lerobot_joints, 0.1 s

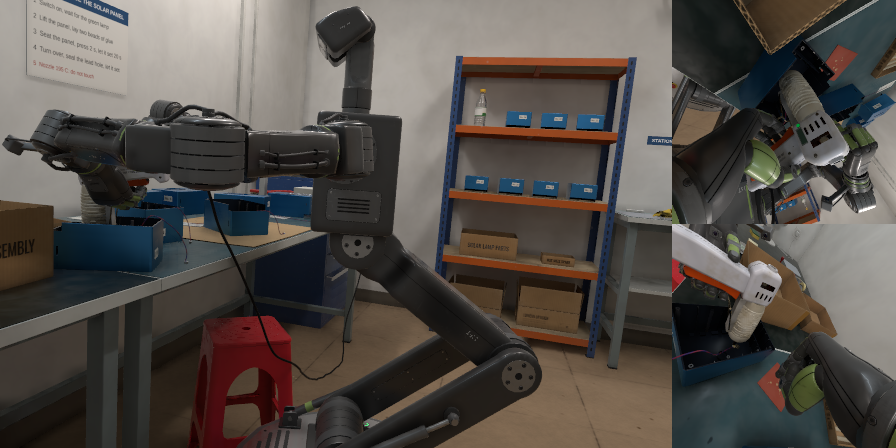R joints 78 28 -60 93 73 -70 10, 549 -24 869, 7 10 -99, 64 76 12, 0, tips 21 44 80, 18 48 124, 6 43 75, -10 40 66, -22 39 60. L joints 83 59 -82 91 147 -69 106, 473 136 906, -8 -98 19, 7 19 98, 46, tips 17 -17 125, 21 -79 126, 4 -76 125, -13 -74 122, -28 -71 109. Torso joints 228. Base. Camera 57 1129 965, -1 -99 -12, -100 0 7
{"right_j1.pos": 78.0, "right_j2.pos": 28.5, "right_j3.pos": -60.3, "right_j4.pos": 92.8, "right_j5.pos": 73.0, "right_j6.pos": -70.3, "right_j7.pos": 9.6, "right_grip.pos": 0, "right_thumb_x.pos": 20.7, "right_thumb_y.pos": 43.9, "right_thumb_z.pos": 80.5, "right_index_x.pos": 17.6, "right_index_y.pos": 47.6, "right_index_z.pos": 124.5, "right_middle_x.pos": 6.0, "right_middle_y.pos": 43.5, "right_middle_z.pos": 74.5, "right_ring_x.pos": -9.9, "right_ring_y.pos": 39.9, "right_ring_z.pos": 66.4, "right_little_x.pos": -22.3, "right_little_y.pos": 38.8, "right_little_z.pos": 59.6, "left_j1.pos": 82.6, "left_j2.pos": 59.0, "left_j3.pos": -81.7, "left_j4.pos": 90.7, "left_j5.pos": 147.5, "left_j6.pos": -69.2, "left_j7.pos": 106.4, "left_grip.pos": 48, "left_thumb_x.pos": 16.8, "left_thumb_y.pos": -17.0, "left_thumb_z.pos": 124.7, "left_index_x.pos": 21.0, "left_index_y.pos": -79.1, "left_index_z.pos": 125.7, "left_middle_x.pos": 3.7, "left_middle_y.pos": -76.5, "left_middle_z.pos": 125.1, "left_ring_x.pos": -12.7, "left_ring_y.pos": -73.6, "left_ring_z.pos": 121.7, "left_little_x.pos": -27.9, "left_little_y.pos": -71.1, "left_little_z.pos": 109.3, "t1.pos": 227.6, "forward.pos": 0.0, "left.pos": 0.0, "turn_left.pos": 0.0}

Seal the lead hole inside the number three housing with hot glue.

{"right_j1.pos": 78.0, "right_j2.pos": 28.5, "right_j3.pos": -60.3, "right_j4.pos": 92.8, "right_j5.pos": 73.0, "right_j6.pos": -70.3, "right_j7.pos": 9.6, "right_grip.pos": 0, "right_thumb_x.pos": 21.0, "right_thumb_y.pos": 44.5, "right_thumb_z.pos": 80.7, "right_index_x.pos": 17.6, "right_index_y.pos": 47.2, "right_index_z.pos": 124.6, "right_middle_x.pos": 5.9, "right_middle_y.pos": 43.2, "right_middle_z.pos": 74.6, "right_ring_x.pos": -9.7, "right_ring_y.pos": 39.4, "right_ring_z.pos": 67.1, "right_little_x.pos": -22.2, "right_little_y.pos": 39.0, "right_little_z.pos": 59.7, "left_j1.pos": 82.6, "left_j2.pos": 58.7, "left_j3.pos": -81.6, "left_j4.pos": 90.2, "left_j5.pos": 147.6, "left_j6.pos": -69.4, "left_j7.pos": 106.2, "left_grip.pos": 33, "left_thumb_x.pos": 14.8, "left_thumb_y.pos": -30.1, "left_thumb_z.pos": 122.6, "left_index_x.pos": 21.1, "left_index_y.pos": -68.6, "left_index_z.pos": 124.7, "left_middle_x.pos": 3.9, "left_middle_y.pos": -69.6, "left_middle_z.pos": 124.0, "left_ring_x.pos": -12.6, "left_ring_y.pos": -71.7, "left_ring_z.pos": 120.9, "left_little_x.pos": -28.1, "left_little_y.pos": -71.8, "left_little_z.pos": 109.3, "t1.pos": 227.7, "forward.pos": -0.1, "left.pos": 0.0, "turn_left.pos": 0.0}
